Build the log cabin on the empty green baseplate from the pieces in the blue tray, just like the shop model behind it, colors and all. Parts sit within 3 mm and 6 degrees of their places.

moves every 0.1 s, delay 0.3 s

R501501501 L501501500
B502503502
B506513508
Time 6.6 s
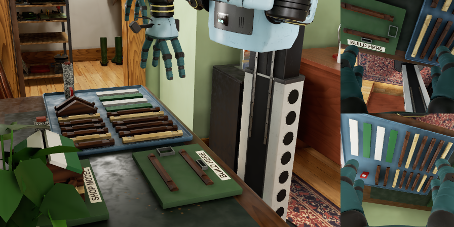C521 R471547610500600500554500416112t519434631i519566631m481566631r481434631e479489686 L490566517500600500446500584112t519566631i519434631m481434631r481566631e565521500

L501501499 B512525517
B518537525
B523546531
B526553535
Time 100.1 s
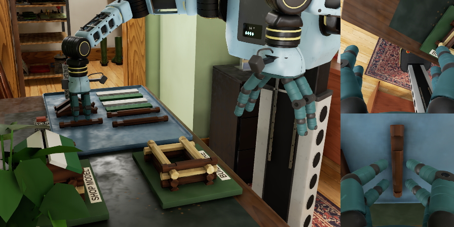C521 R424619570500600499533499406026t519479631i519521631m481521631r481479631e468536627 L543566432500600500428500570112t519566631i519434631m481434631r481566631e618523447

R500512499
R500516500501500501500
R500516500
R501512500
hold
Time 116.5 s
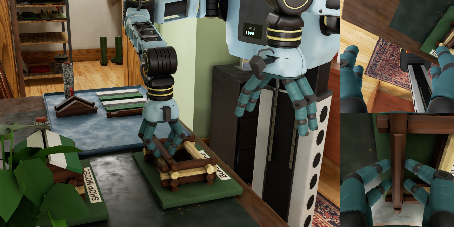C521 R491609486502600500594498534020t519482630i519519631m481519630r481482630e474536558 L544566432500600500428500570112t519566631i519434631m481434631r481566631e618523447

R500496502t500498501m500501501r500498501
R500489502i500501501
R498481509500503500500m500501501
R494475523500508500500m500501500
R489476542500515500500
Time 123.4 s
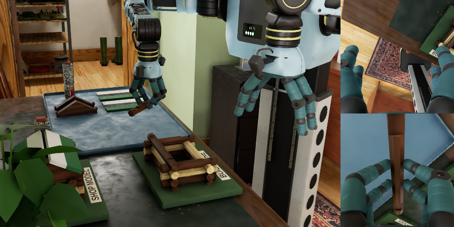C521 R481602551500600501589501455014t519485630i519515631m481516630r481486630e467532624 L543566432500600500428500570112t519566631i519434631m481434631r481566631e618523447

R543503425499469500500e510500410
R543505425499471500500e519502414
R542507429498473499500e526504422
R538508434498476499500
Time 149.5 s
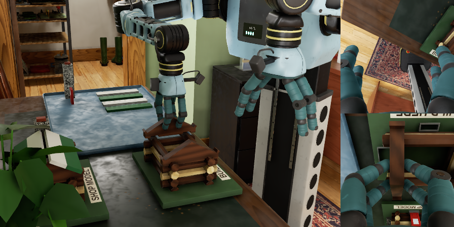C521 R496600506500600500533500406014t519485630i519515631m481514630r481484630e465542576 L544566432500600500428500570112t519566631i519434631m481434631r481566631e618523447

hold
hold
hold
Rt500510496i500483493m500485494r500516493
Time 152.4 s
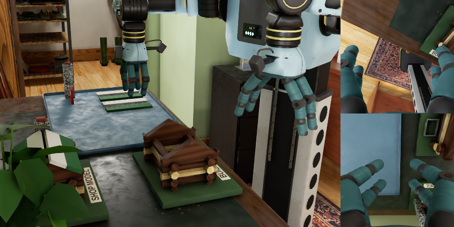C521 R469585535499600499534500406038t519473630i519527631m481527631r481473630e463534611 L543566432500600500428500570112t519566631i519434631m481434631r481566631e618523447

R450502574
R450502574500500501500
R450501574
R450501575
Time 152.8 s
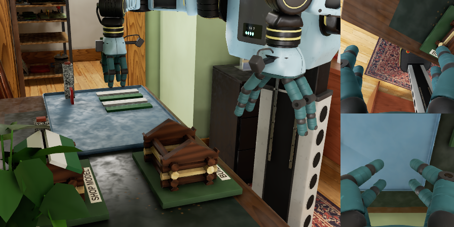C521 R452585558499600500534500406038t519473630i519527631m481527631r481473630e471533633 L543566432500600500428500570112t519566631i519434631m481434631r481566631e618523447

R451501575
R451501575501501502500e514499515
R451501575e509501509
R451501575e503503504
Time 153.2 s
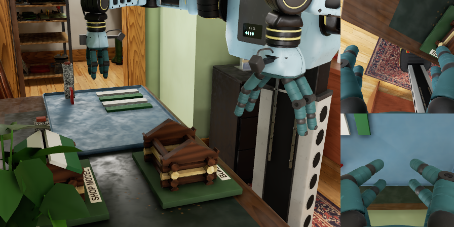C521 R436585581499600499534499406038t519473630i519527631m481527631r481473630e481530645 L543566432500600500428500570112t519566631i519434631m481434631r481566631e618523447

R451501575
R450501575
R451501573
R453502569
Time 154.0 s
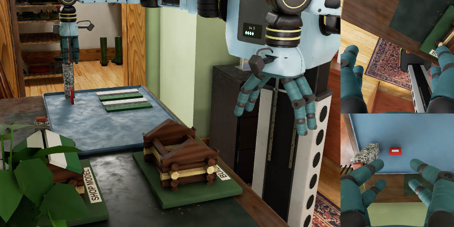C521 R404585628499600498533499406038t519473630i519527631m481527631r481473630e480531644 L543566432500600500428500570112t519566631i519434631m481434631r481566631e618523447

hold
hold
hold
hold
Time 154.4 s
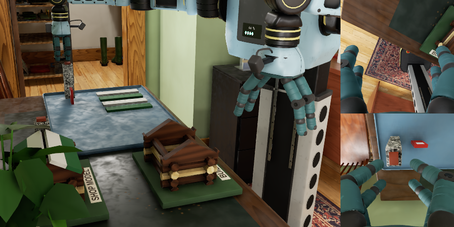C521 R395587640498600498533499406038t519473630i519527631m481527631r481473630e472532635 L543566432500600500428500570112t519566631i519434631m481434631r481566631e618523447

hold
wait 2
R503500499
hold
hold
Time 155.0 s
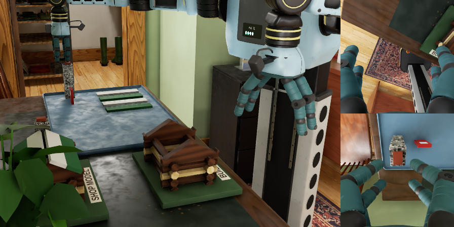C521 R394587641498600500533500406038t519473630i519527631m481527631r481473630e472532634 L543566432500600500428500570112t519566631i519434631m481434631r481566631e618523447

R502500500
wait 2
R501505500
R501510500
R502516500499500500500
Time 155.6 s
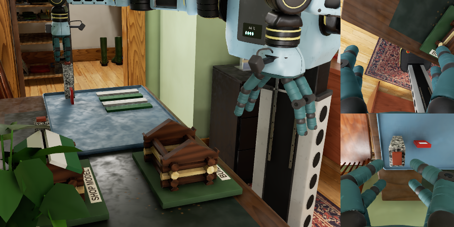C521 R394587641498600500533500406038t519473630i519527631m481527631r481473630e472532635 L543566432500600500428500570112t519566631i519434631m481434631r481566631e618523447

R502520500
R502519500
R501516500
R501510500
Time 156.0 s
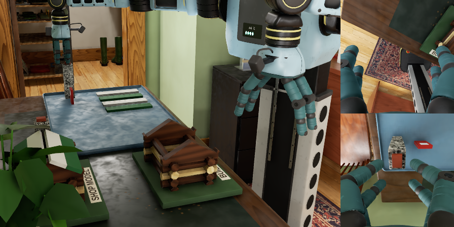C521 R394590641498600499533500405038t519473630i519527631m481527631r481473630e472533634 L543566432500600500428500570112t519566631i519434631m481434631r481566631e618523447

hold
hold
hold
hold
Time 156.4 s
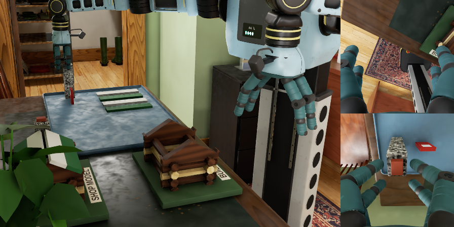C521 R394595641498600499533500406038t519473630i519527631m481527631r481473630e472534633 L543566432500600500428500570112t519566631i519434631m481434631r481566631e618523447

Rt500511500i500489500m500489500r500511500
hold
Rt500505501i500496500m500495500r500504501
Rt500505498i500489496m500491497r500508497
R502501500t500514494i500476489m500480491r500520491
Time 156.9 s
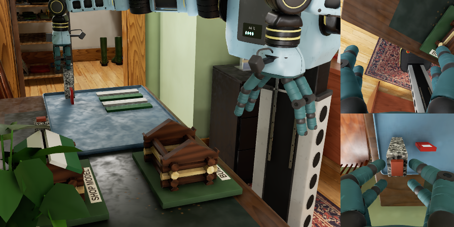C521 R394595641498600499533500406028t519478631i519522631m481523631r481478631e472534633 L543566432500600500428500570112t519566631i519434631m481434631r481566631e618523447

Rt500521490i500466482m500470484r500530484
R502496500i500468483m500477487r500523487
R502489501t500522491i500466483m500483491r500517491
R510483498t500521491m500484491r500516491
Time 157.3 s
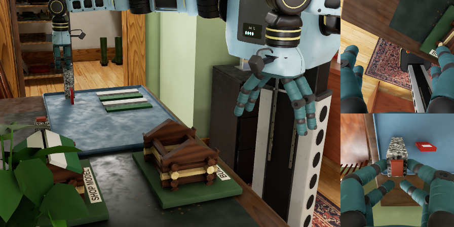C521 R394596641498600499533500406022t519481630i519519631m481507626r481492626e472534633 L543566432500600500428500570112t519566631i519434631m481434631r481566631e618523447

R525480493501500499500t500520492i500467484r500516492
R542482482i500468484m500485492r500515492
R556485468501500498500t500519492e541488546
R563490454t500519493i500469485m500486493r500514493e541491539
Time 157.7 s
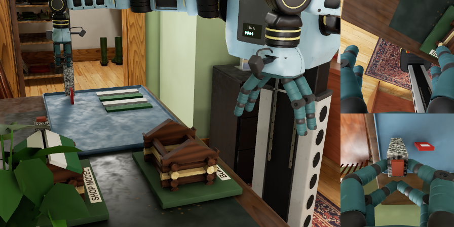C521 R395592641498600499533500405021t519482630i519519631m481505626r481495626e473534635 L543566432500600500428500570112t519566631i519434631m481434631r481566631e618523447

R564493444t500518493r500513493e534495529
R562496439i500470486m500487493
R560497436t500518493i500471486m500488493r500512493
R558498434t500517494i500472487r500512494
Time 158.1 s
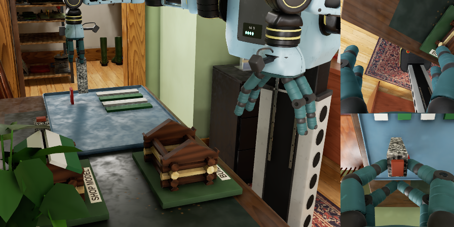C521 R412587631498600501533501405022t519481630i519519631m481505626r481495626e485530649 L543566432500600500428500570112t519566631i519434631m481434631r481566631e618523447

R556498432m500489494r500511494
R554498431
R553499430
R552499430t500516494i500473488m500490495r500510495
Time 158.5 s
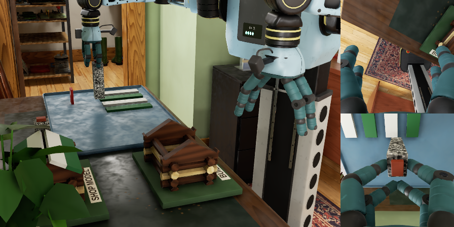C521 R430586610499600501533501405022t519481630i519519631m481505626r481494626e493528655 L543566432500600500428500570112t519566631i519434631m481434631r481566631e618523447

R551499429i500474488
R550499429498500499500
R549500429498500500500i500474489
R549500428497500500500r500509495
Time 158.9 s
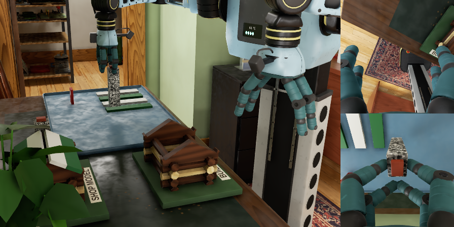C521 R446586588499600501533501405022t519481630i519519631m481506627r481494627e489528653 L543566432500600500428500570112t519566631i519434631m481434631r481566631e618523447

R549500428496500501500
R548500427496500501500e461510441 Le498499500
R548500427495500501500e464509433
R547500427494500502500e469507427
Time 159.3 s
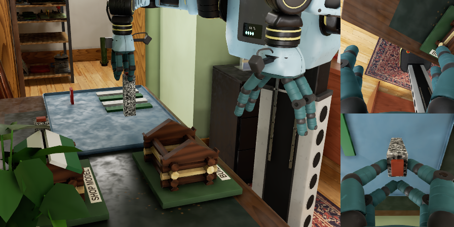C521 R461585565498600499532500405022t519481630i519519631m481506627r481494627e478531642 L543566432500600500428500570112t519566631i519434631m481434631r481566631e618523447

R547501427493499503500e475507425
R545502430492499503500e483506424
R542504435492499503500t500515495i500475489m500491495e489504430
R535505446492500503500e495503442
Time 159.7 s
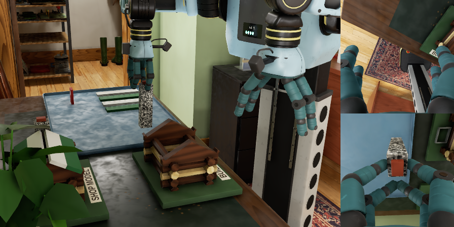C521 R476585541496600495532497405022t519481630i519519631m481506627r481494627e466534623 L543566432500600500428500570112t519566631i519434631m481434631r481566631e618523447

R526506460493500502500e499505458
R517505475e501503472
hold
hold
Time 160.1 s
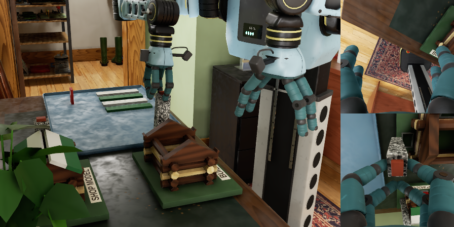C521 R488586521492599488533491406022t519481630i519519631m481506627r481494627e461536600 L544566432500600500428500570112t519566631i519434631m481434631r481566631e618523447

hold
hold
Rm500492496r500508496
hold
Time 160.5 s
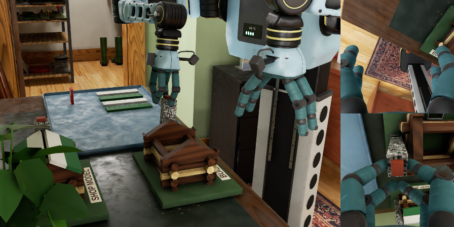C521 R491587516492598485533488406022t519481630i519519631m481506627r481494627e462538593 L544566432500600500428500570112t519566631i519434631m481434631r481566631e618523447

hold
R500501502
R499502502i500476490
Rt500514495
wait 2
R501502501499500501500
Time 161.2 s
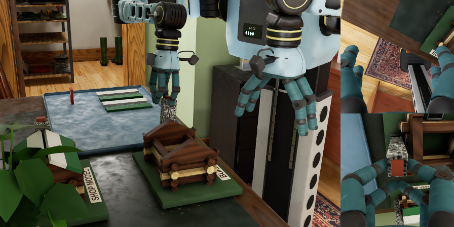C521 R491587516492598484533488406022t519481630i519519631m481506627r481494627e462538594 L544566432500600500428500570112t519566631i519434631m481434631r481566631e618523447

R501504501498499501500
R501505501497499501500
R501505502
R501504503
R502503504500500500500
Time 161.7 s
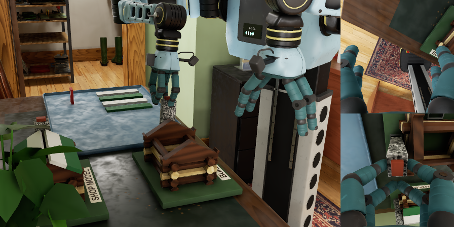C521 R491588516491598484534487407022t519481630i519519631m481506627r481494627e462538594 L544566432500600500428500570112t519566631i519434631m481434631r481566631e618523447

R502503503501500500500
R501503501502500500500
R499504496505500498500
R496505491508500497500
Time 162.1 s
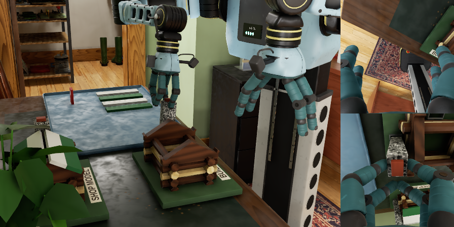C521 R491589517491598482534486407022t519481630i519519631m481506627r481494627e462538595 L544566432500600500428500570112t519566631i519434631m481434631r481566631e618523447

R495506486511500496500
R494507485512500495500
R496505489
R498503494
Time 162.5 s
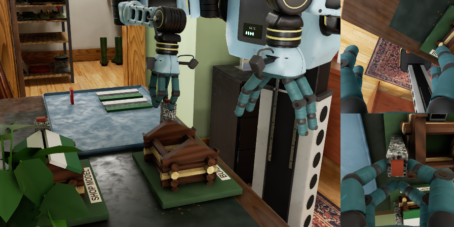C521 R491590516493599486534490407022t519481630i519519631m481506627r481494627e462539593 L544566432500600500428500570112t519566631i519434631m481434631r481566631e618523447

hold
hold
hold
hold
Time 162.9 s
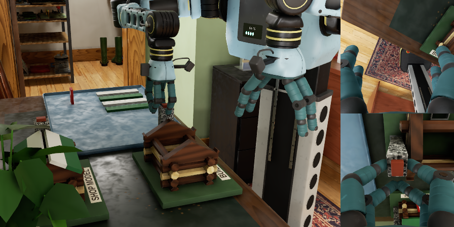C521 R489592512497600497534498406022t519481630i519519631m481506627r481494627e463539585 L543566432500600500428500570112t519566631i519434631m481434631r481566631e618523447

R500501501t500507498i500487496m500496498r500504498
Rt500499500i500499500m500501500r500501500
Rt500498500i500502500m500502500r500498500
Rt500496500i500504500m500504500r500496500
Rt500490500i500510499m500515502r500485502
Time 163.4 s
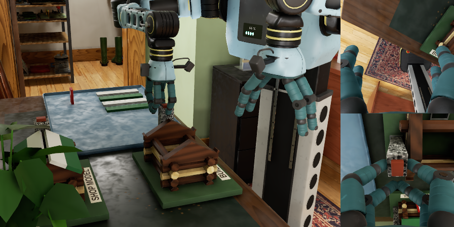C521 R489592512497600497534498406022t519481630i519519631m481506627r481494627e463539585 L544566432500600500428500570112t519566631i519434631m481434631r481566631e618523447

Rt500489500i500511499m500519503r500481503
Rt500494500i500507500m500517503r500483503
Rm500511502r500488502
Rm500506501
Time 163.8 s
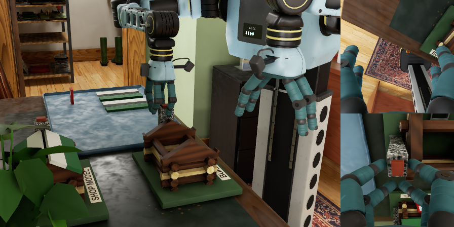C521 R489592512497600497534498406033t519475631i519524631m481511627r481489627e463539585 L544566432500600500428500570112t519566631i519434631m481434631r481566631e618523447

Rm500504501r500496501
Ri500499500
hold
hold
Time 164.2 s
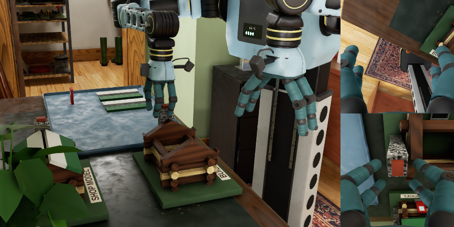C521 R489592512497600497534498406046t519469631i519531631m481528631r481472630e463539585 L544566432500600500428500570112t519566631i519434631m481434631r481566631e618523447

R501493501
R501483501
R500469502501500500500
R498461506
R489467516501500499500
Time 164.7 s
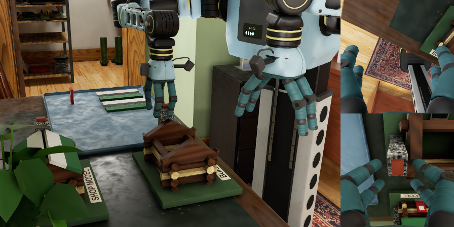C521 R489591512497600497534498406045t519469631i519531631m481530631r481470631e463539585 L544566432500600500428500570112t519566631i519434631m481434631r481566631e618523447

R479480529501500499500
R467497545502500498500
R459509557e499496564
R455516564502501499500
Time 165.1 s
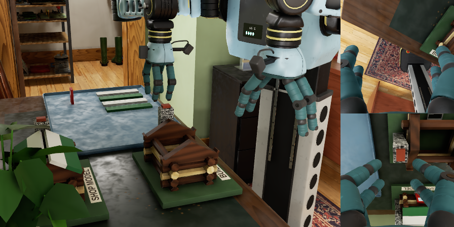C521 R487580514497600498534499406045t519469631i519531631m481530631r481470631e462535586 L544566432500600500428500570112t519566631i519434631m481434631r481566631e618523447

R454519567
R454520567
R454521568
R454521568501500501500
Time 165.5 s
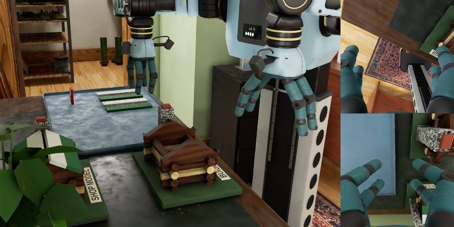C521 R474582532499600499533499406045t519469631i519531631m481530631r481470631e462534605 L543566432500600500428500570112t519566631i519434631m481434631r481566631e618523447

R455521568
R455520568501500502500
R455520568500500503500
R455519569
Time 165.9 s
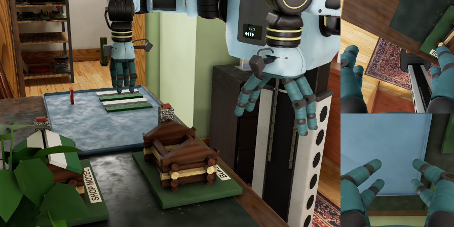C521 R459588553499600499533499406045t519469631i519531631m481530631r481470631e468534628 L543566432500600500428500570112t519566631i519434631m481434631r481566631e618523447

R456519569500500503500
R456518569500501504500
R456518568499501505500
R455518568499500505500
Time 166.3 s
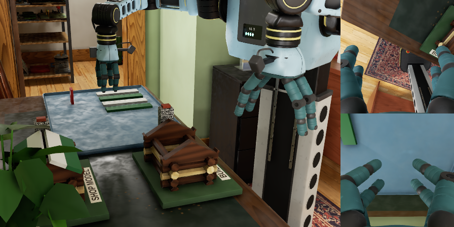C521 R444595575498600498533499406045t519469631i519531631m481530631r481470631e479532643 L543566432500600500428500570112t519566631i519434631m481434631r481566631e618523447

R455517569499500506500
R455517569499500506500
R456516568499501506500e507501506
R459516563499501506500e502504502
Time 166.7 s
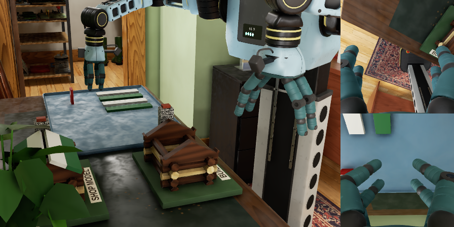C521 R430600597494600497533499406045t519469631i519531631m481530631r481470631e486529650 L543566432500600500428500570112t519566631i519434631m481434631r481566631e618523447

R464515556499500506500
R473514543499500505500
R482511529500500504500
R490507515
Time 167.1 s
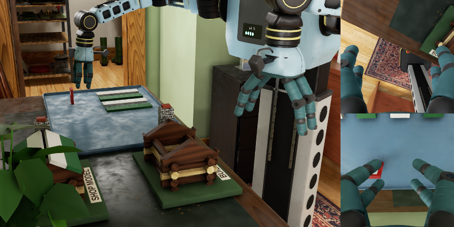C521 R416605618488599495533499405045t519469631i519531631m481530631r481470631e489529652 L543566432500600500428500570112t519566631i519434631m481434631r481566631e618523447

hold
hold
hold
hold
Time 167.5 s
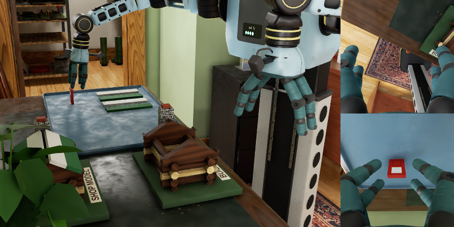C521 R409609628485599495533500406045t519469631i519531631m481530631r481470631e487530651 L543566432500600500428500570112t519566631i519434631m481434631r481566631e618523447

hold
hold
R501500499
R502500498
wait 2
R501500500
hold
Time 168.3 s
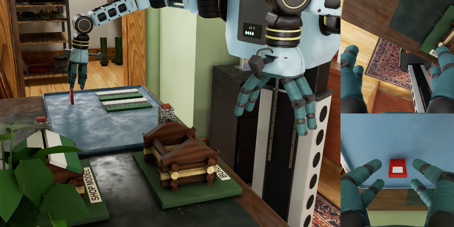C521 R409609628484599495533500405045t519469631i519531631m481530631r481470631e487530651 L543566432500600500428500570112t519566631i519434631m481434631r481566631e618523447

hold
R501504501
R500508501499500500500
R500513501
R501516501
R501516500
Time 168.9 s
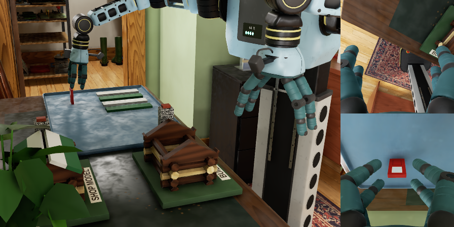C521 R409609628484599495533500405045t519469631i519531631m481530631r481470631e487530651 L543566432500600500428500570112t519566631i519434631m481434631r481566631e618523447

R501514500
hold
hold
hold
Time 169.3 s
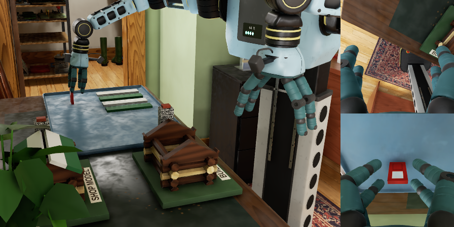C521 R409613628484599494533500405045t519469631i519531631m481530631r481470631e486530650 L543566432500600500428500570112t519566631i519434631m481434631r481566631e618523447

hold
Rt500504500i500495500m500495500r500505500
hold
Rt500504500i500495500m500495500r500505500
Rt500504500i500495500m500495500r500505500
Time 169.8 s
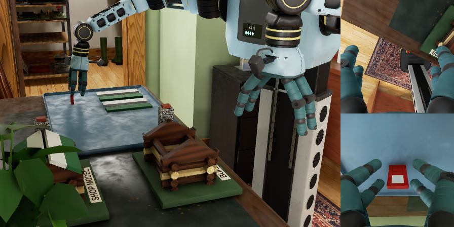C521 R409616628484599494533500405045t519469631i519531631m481530631r481470631e485531649 L543566432500600500428500570112t519566631i519434631m481434631r481566631e618523447

Rt500504500
Rt500502500i500496499m500495499r500504499
Rt500505499i500489497m500488497r500512497
Rt500509497i500483494m500481494r500518494
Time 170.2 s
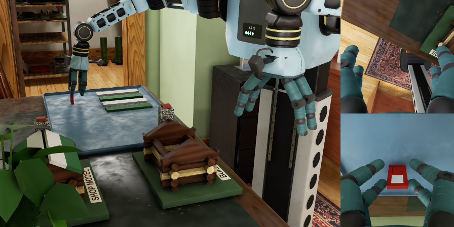C521 R409616628484599494533500405035t519474631i519525631m481525631r481475631e485531649 L543566432500600500428500570112t519566631i519434631m481434631r481566631e618523447

R501499500t500507498i500488496m500484495r500516495
R502492499t500497501i500508502m500499500r500501500
R504483496r500501500
R513472484501499499500t500495502m500498500r500502500
